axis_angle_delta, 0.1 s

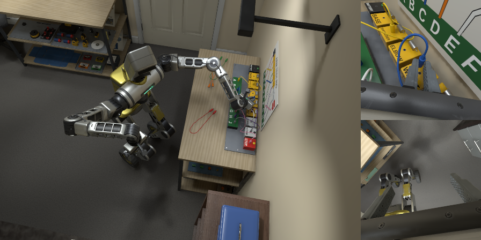R 339 -318 335, 0 0 -100, 0 -100 0, 110. L 573 511 101, 15 85 -50, 98 -18 0, 11. Base. Camera 836 -627 1634, -30 39 -87, 77 64 3

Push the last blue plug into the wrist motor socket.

right position: 0.0 0.0 0.0
left position: 0.5 -0.5 -1.3; rotation: 0.98 0.07 -0.18 0.6; gripper: 0.0
base: 0.0 0.0 0.0
